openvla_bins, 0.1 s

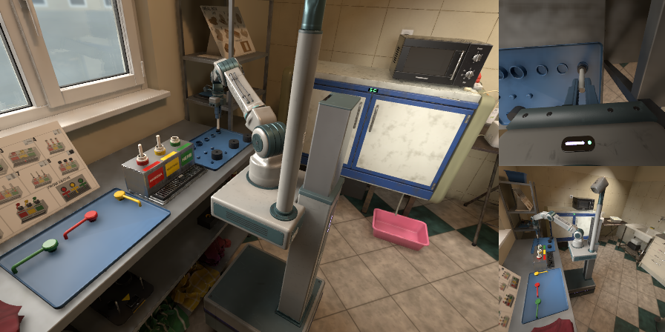R -184 -294 1550, -5 85 52, 46 -44 77, 11. Base. Camera 1483, 5 -85 -52

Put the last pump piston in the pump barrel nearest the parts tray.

124 128 115 128 128 128 0 128 128 128
